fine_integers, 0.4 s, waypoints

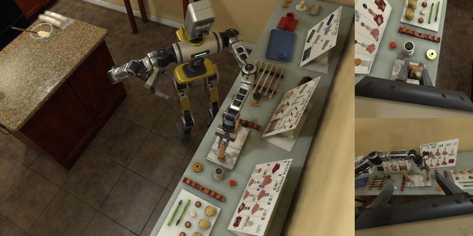R 376 -251 514, 50 72 -49, 82 -58 -2, 110. L 643 -62 206, 39 -38 -84, -70 -71 0, 24. Base. Camera 1228 -360 1572, -53 7 -84, 28 95 -10
37563,-25066,51351,-21062,-10800,-12170,11000,64256,-6187,20619,26128,-10716,7786,2356,0,0,0

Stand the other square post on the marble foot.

37494,-25143,51361,-21062,-10801,-12176,11000,64186,-6265,18159,26181,-10664,7791,0,0,0,-1
